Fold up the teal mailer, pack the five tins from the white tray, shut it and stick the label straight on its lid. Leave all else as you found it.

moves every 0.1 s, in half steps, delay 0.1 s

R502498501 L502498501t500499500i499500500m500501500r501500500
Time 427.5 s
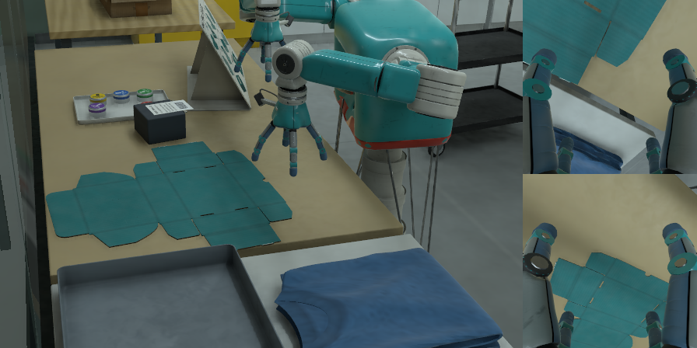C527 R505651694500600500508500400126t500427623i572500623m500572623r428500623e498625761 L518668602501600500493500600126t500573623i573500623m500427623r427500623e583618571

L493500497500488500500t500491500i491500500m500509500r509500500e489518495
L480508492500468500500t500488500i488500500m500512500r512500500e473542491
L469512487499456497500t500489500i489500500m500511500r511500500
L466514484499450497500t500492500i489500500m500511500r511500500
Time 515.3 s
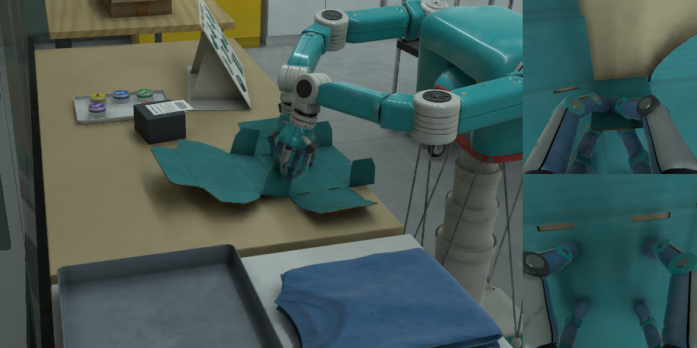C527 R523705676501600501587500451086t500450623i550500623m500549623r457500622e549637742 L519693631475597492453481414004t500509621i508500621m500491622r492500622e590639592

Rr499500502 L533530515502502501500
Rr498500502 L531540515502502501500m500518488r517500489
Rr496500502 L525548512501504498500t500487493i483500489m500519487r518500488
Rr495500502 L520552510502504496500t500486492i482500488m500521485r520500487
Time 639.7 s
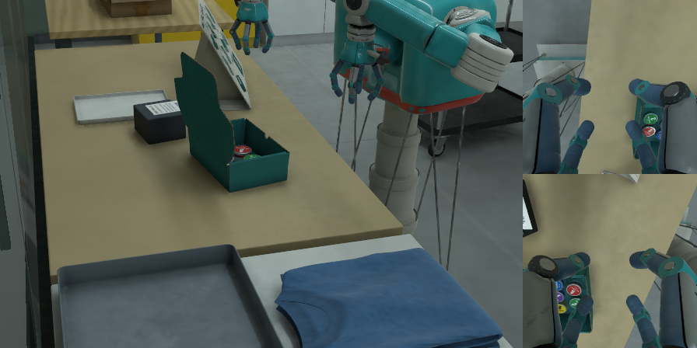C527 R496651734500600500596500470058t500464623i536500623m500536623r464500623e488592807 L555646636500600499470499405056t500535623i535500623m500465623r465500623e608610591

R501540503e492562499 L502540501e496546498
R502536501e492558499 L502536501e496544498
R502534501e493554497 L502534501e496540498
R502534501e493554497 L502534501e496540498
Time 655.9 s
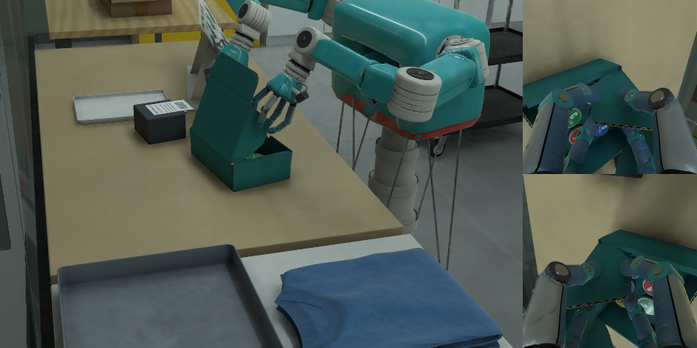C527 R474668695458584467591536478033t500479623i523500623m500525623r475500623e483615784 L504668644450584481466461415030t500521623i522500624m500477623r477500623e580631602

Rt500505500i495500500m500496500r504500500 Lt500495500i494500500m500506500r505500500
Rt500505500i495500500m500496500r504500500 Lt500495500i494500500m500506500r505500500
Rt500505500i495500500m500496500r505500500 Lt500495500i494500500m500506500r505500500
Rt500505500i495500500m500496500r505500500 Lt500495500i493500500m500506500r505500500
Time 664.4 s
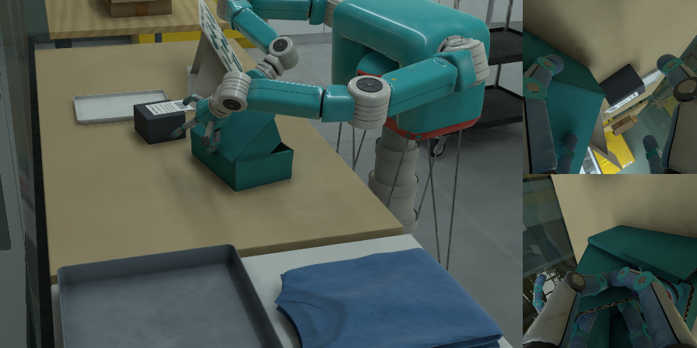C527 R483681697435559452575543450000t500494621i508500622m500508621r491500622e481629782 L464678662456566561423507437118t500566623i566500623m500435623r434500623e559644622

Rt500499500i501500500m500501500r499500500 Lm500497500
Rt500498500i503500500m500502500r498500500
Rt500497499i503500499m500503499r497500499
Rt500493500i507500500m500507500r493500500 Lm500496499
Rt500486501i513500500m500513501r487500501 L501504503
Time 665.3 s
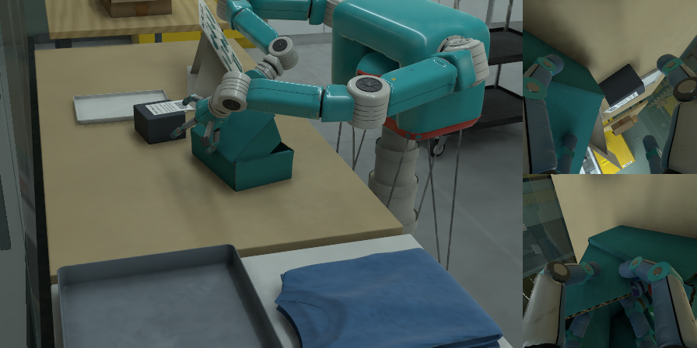C527 R483681697435559452575542450030t500477623i524500622m500521622r478500622e481629782 L464678662456566561423507437119t500566623i566500623m500434623r434500623e559644623

R538470522t500501500i497500501e500510504 Lm500496499
R545460544502498496500i496500501r496500501e499504528
R513472564506486490500i496500500r499500501
R477484573511476485500r501500501 L503504503
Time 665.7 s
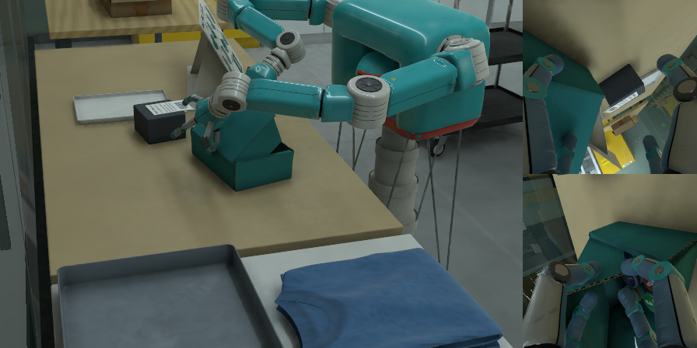C527 R489676701436559451576542451030t500478623i524500623m500522623r471500623e481630785 L464678662456566561423507437119t500566623i566500623m500434623r434500623e559643623

R460492577515472480500r504500500
R477490566517476474500r506500500 L503502503497500503500
R526482541520490472500r506500499e519450538 L504500502496500505500m500497499
R570478518528500468500e504448476 L506500502494500509500
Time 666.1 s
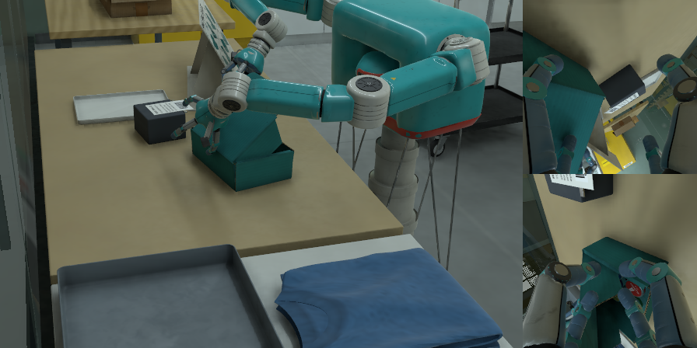C527 R483674716455572448589534469030t500478623i522500623m500522623r473500624e485622812 L464678662456566561423506437120t500566623i566500623m500433623r434500623e560643623

R589478508533504468500e497450449 L504500500494500509500
R587478499531506467500 L506500502494502509500m500499499
R577482475529506471500r501500500 L506500502493502508500
R565488451528504475500 L506502502493500508500
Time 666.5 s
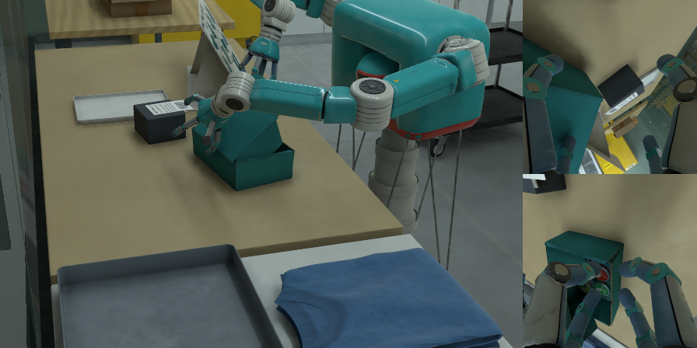C527 R500670719473590466594518473030t500478623i522500623m500522623r477500623e485612803 L465678663453565559423501437120t500566623i566500623m500433623r434500623e561644620

R557492430524502478500 L504502500494500509500m500499500
R552492420524502479500 L506502502494500509500
R549492416524502479500 L506502502493502508500
R547492416521502480500 L506502502494502509500
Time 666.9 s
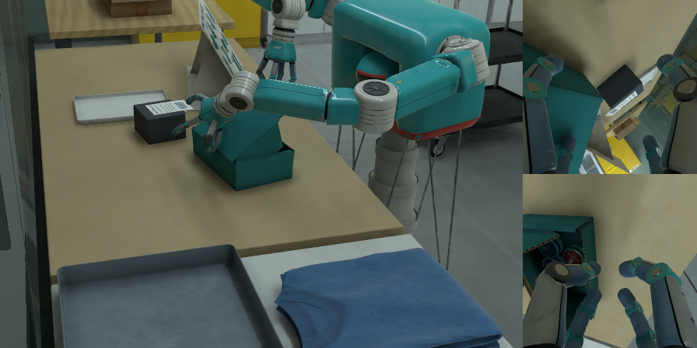C527 R513669706488598485596507473030t500478623i522500623m500522623r478500623e485610778 L465678663449565557423495437120t500566623i566500623m500433622r434500623e563644618

R547494418521502480500 L506502502494500509500
R541494430518500483500 L504502502495500507500m500500501
R524496462510500491500
hold
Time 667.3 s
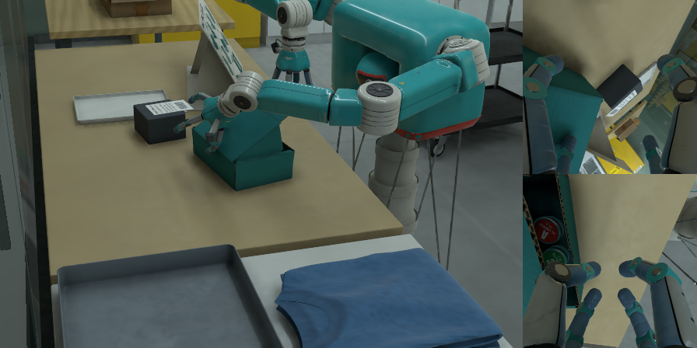C527 R523668689502600501596498473030t500478623i522500623m500522623r478500623e492611756 L466678663446563556423490437120t500566623i566500623m500433623r434500623e564644616

hold
hold
R494496500t500505500i495500500m500495500r505500500 L502502501497500503500
R488492497
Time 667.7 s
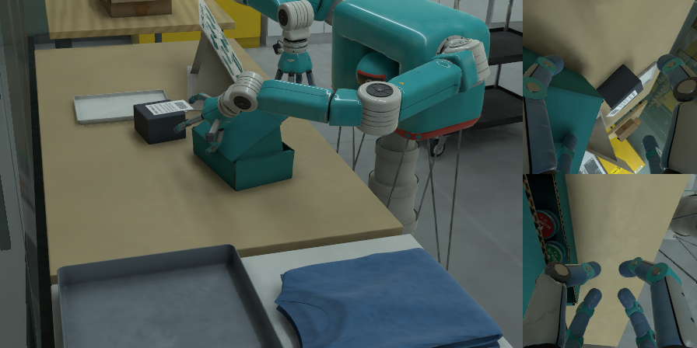C527 R524668688503600502596498472030t500478623i522500623m500522623r478500623e493612754 L466678663446563556423490437119t500566623i566500623m500434624r434500623e564644616

R486490497i495500500m500495500r505500500
R487490495500498500500t500505500i495500500m500495500r505500500
R486492497i495500500m500495500r505500500
R486492497t500505500i495500500m500495500r504500500
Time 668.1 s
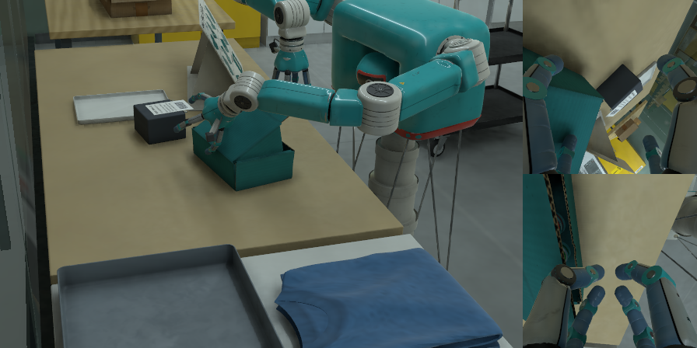C527 R521667687503600502596497473019t500484623i517500623m500516623r484500623e493611754 L466678663446563555423489437119t500566623i566500623m500434624r434500623e565644616

Rt500505500i494500500m500495500r504500501 Lm500499499
R494496500500500500500t500505500i494500500m500495500r503500501
Rt500505500i494500500m500494500r503500501 Lm500498499
R497498501t500505500i494500499m500494499r505500500
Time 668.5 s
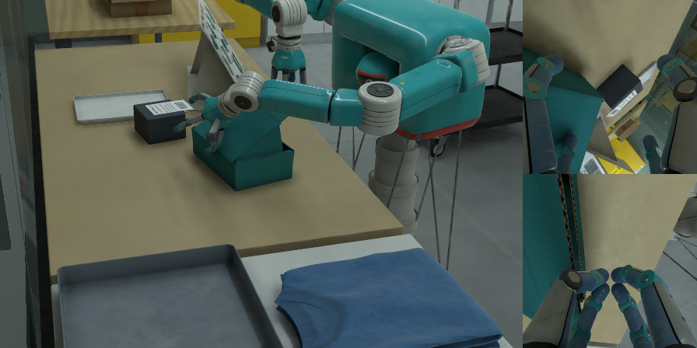C527 R520666687503600502597497474008t500490623i510500624m500511624r491500623e493611754 L466678663446563555423489437118t500566623i566500623m500435623r434500623e565644616

Rt500505500i494500499m500494499r505500500
R496504498t500503499i497500499m500496499r503500499 Lm500498499
R494512498t500508495i487500493m500488493r512500493
R499524502t500517489i476500484m500476484r522500484 Lm500497499
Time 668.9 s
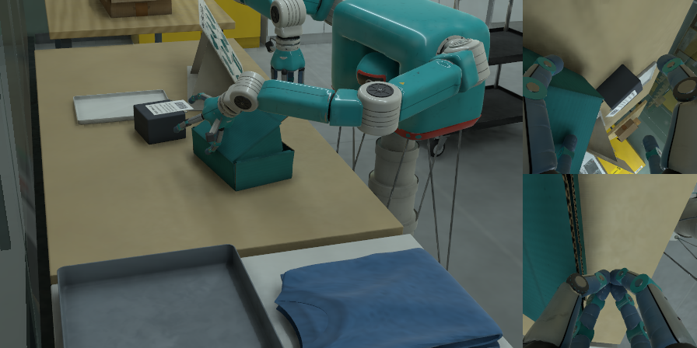C527 R519666687503600502597497474003t500492624i508500625m500508624r493500624e493612754 L466678663446563555423489437118t500566623i566500623m500435623r434500623e565644616

R507532505t500523483i467500473m500467473r531500474
R512536507t500524482i467500471m500467472r532500472 Lm500494499
R512536507t500523483i468500472 Lm500494499
R510538506r531500473 L503498503497500501500m500495499
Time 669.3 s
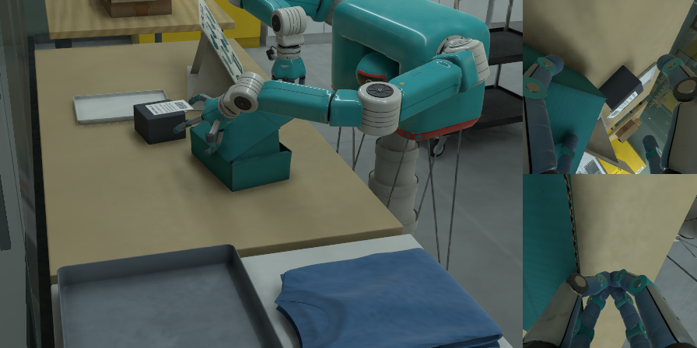C527 R520672688503600502597497474000t500494623i505500623m500506623r495500623e492614754 L466679663445563555423488437118t500566623i566500623m500435623r434500623e565645616

R509540506 L505498504497500503500i501500500m500500501
R509540504 L506496507498498504500m500502501
R507540503 L506498507498498504500
R504542502 L507498509498498504500m500502500
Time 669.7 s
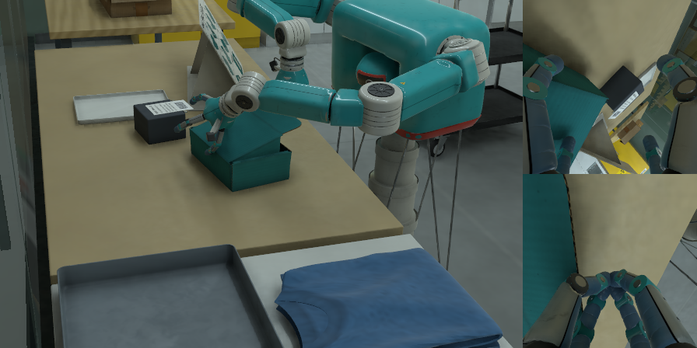C527 R523681689503600502597498474000t500494623i505500623m500506623r495500623e491618754 L466678663444563553423485438121t500566623i566500623m500432623r434500623e565644615

R502540501 L507498509499498502500
R498540499 L505498509502498501500
R496540498499500502500
R491538494495502507500
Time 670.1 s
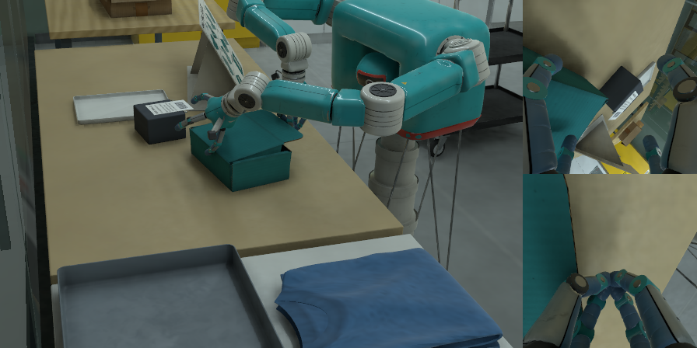C527 R524689690503600502597497474000t500494623i505500623m500506623r495500623e491623753 L466678664442562552424481438119t500566623i567500623m500434623r434500623e566644614

R486536492493502512500 L506500507
R479532487489500517500
R476528486487500521500
R480518490491502516500
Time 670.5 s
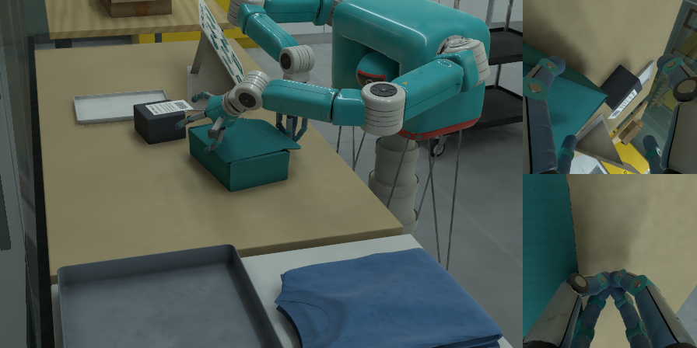C527 R522697689495600497596504474000t500494623i505500623m500506623r495500623e491626752 L467677664441562552424480438119t500566623i563500624m500434623r434500623e566644614

Li504500499
Li505500499
Li507500498
R491496494500500500500
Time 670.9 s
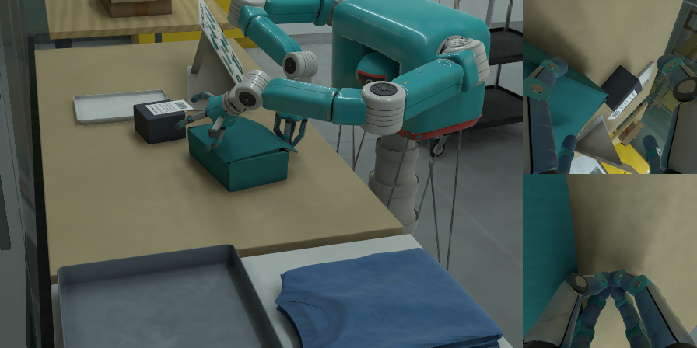C527 R520700688488599493596510473000t500494623i505500623m500506623r495500623e491626751 L467677664441563551424480438119t500566623i562500624m500434623r434500623e566643614

R482498491495500507500 L500506504506500491500i508500498
R476498486493500512500e504488495 L498506504510500487500i509500497
R480484490494500510500 L499506502511498483500i510500497
R490468494495502507500 L499508502511498483500i510500497
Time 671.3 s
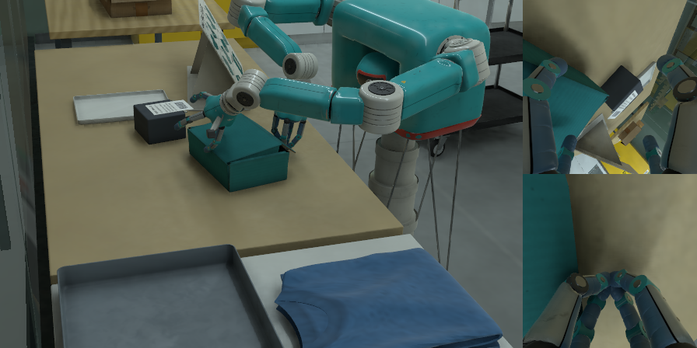C527 R518700686483598491595514474000t500494623i505500623m500506623r495500623e492625751 L466677664444564553423484438119t500566623i562500624m500434623r434500623e565643615

R495456496495502507500 L500508504511498483500i511500496
R497454497497500507500 L502506505511498483500i512500496
R493454495495500507500 L501508503511498483500i512500496
R491454494494500509500 L499508502511498483500i513500496
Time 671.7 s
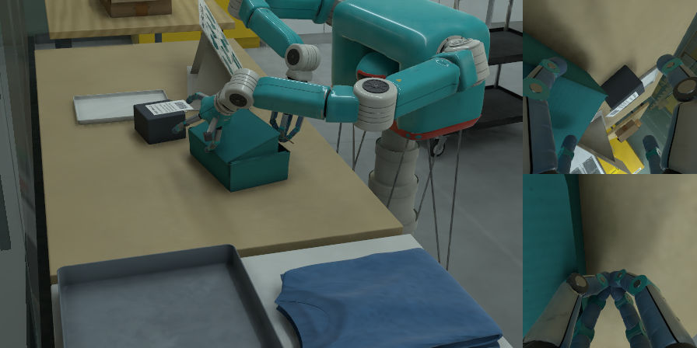C527 R517693685478597488595518473000t500494623i505500623m500506623r495500623e492620751 L465678663450566556422495437119t500566623i563500624m500434623r434500623e562643619

R488454493494500510500 L499508502512498481500
R486458492493500512500 L501508503511498483500i513500496
R479472489491500516500 L503508503510498487500
R474490485490502520500 Li512500495
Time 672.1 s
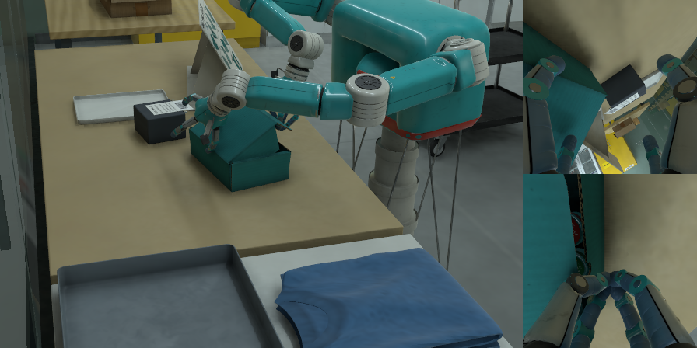C527 R514684684471594483593524472000t500494623i505500623m500506623r495500623e493614753 L464678662457567560423507437119t500566623i565500624m500434623r434500623e558643624

R468506483486502524500 Li512500495
R466516482483500530500
R469516481484500528500i468500472 L505506504503498497500
R473512482487500521500 Li509500497
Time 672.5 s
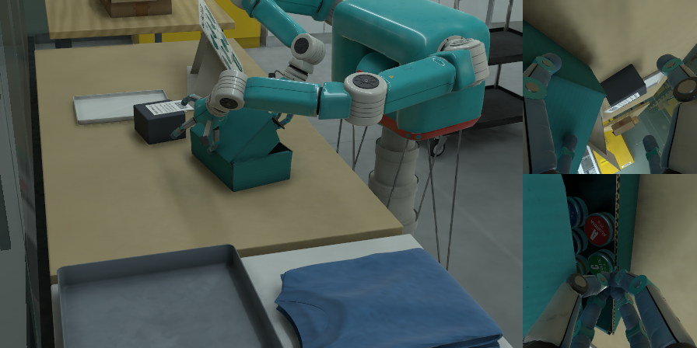C527 R508685681455586474588537469000t500494623i505500623m500506623r495500623e494614751 L464678663459567562423511437118t500566623i568500622m500435623r434500623e558643625

R482504491493502512500 Li508500497m500498500
Li506500498
R499496497499500502500 Li505500498m500497500
R499496497e503492499 Li504500498
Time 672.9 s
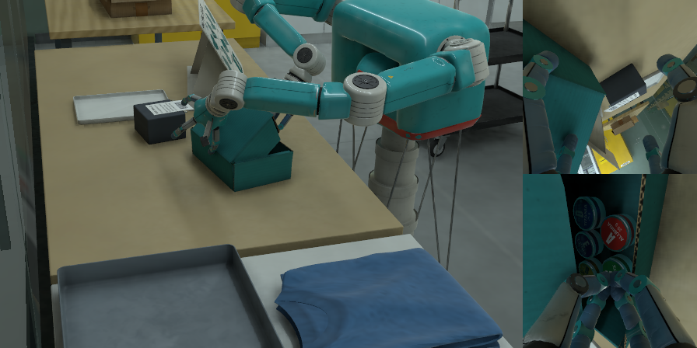C527 R504687678447579470583544466000t500494623i505500623m500506623r495500623e494615749 L464678663459567562423512437118t500566623i570500622m500436623r434500623e558643625

hold
Li503500499m500496499
Li502500499
R502494501501500498500
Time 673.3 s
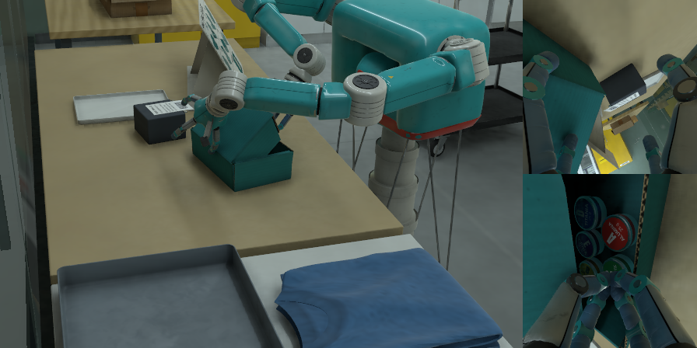C527 R504687678447579469584544467000t500494623i505500623m500506623r495500623e495614749 L464678663459567562424512437118t500566623i570500622m500435624r434500623e558643625

R516484509504500491500 L505506504496500505500i501500500m500495499
R530472517509500484500 L507506505494500510500i501500500
R536464519509500482500 L509506506493500512500i499500500m500495498
R534460518510502480500 L508508507490500513500
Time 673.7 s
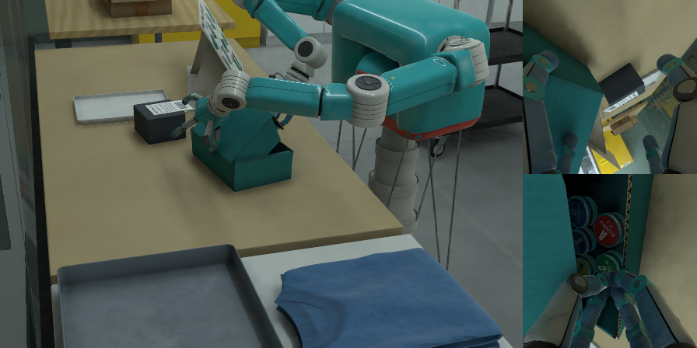C527 R509684681453584473587539469000t500494623i505500623m500506623r495500623e495613750 L464677663456566561423508436117t500566623i570500622m500436624r434500623e559643623

R532458517510502480500 L506510507488500514500i497500501m500493498
R530460517509500482500 L506510507488502513500i497500501
R517472511506500490500 L504512506492502510500m500493498
Lm500493498
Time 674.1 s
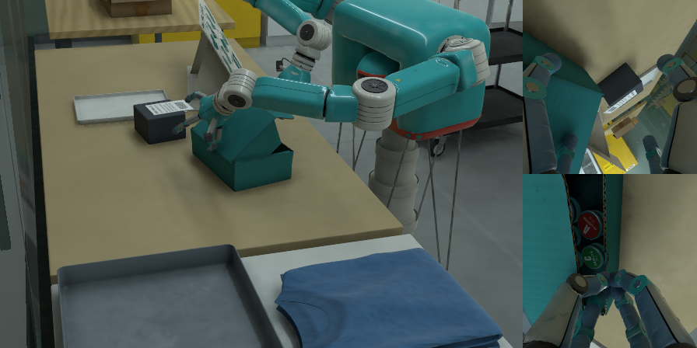C527 R516677685464591479591530471000t500494623i505500623m500506623r495500623e494609753 L465677663451565558423499436118t500566623i568500623m500435623r434500623e562643619

L503510503
hold
R500494500 Lm500493498
R512494507 Lm500493499
R524490514 Lm500492499
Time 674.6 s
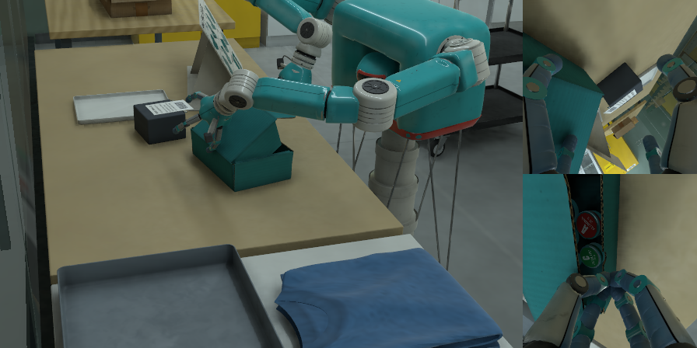C527 R516676685464591480591530471000t500494623i505500623m500506623r495500623e494608753 L465677663450565558423498436118t500566623i567500623m500435623r434500623e562644619

R527476513
R521464511 Lm500496499
R512474507501500498500 Lm500499499
Lm500501500
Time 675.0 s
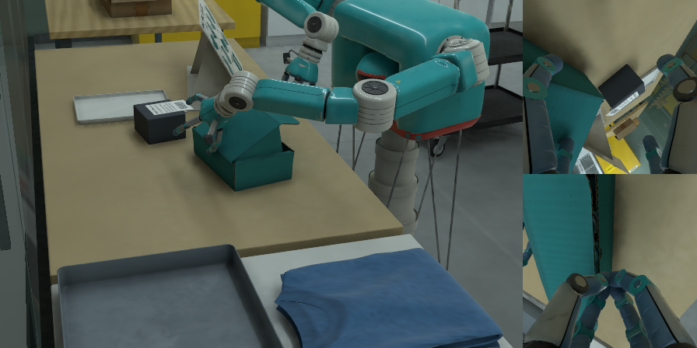C527 R520672688464591480591529471000t500494623i505500623m500506623r495500623e495605753 L465678664450565557423497436125t500566623i567500623m500428622r434500623e562644619

Lm500501500
R502498501 Lm500503501
Lm500504501
Lm500504501
R491492494 Lm500503501
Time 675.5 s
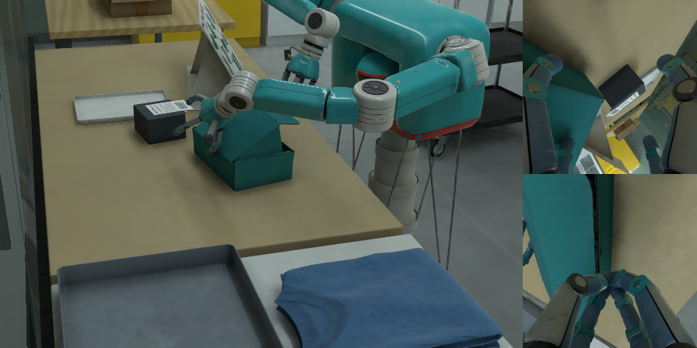C527 R521671688465591480591529471000t500494623i505500623m500506623r495500623e495605754 L465679664450565557423497436123t500566623i567500623m500431622r434500623e562644619

R473484481500504500500
R466486477
R471500482e500500500 L502498501501500498500m500501500
R480512490498500504500e499506497
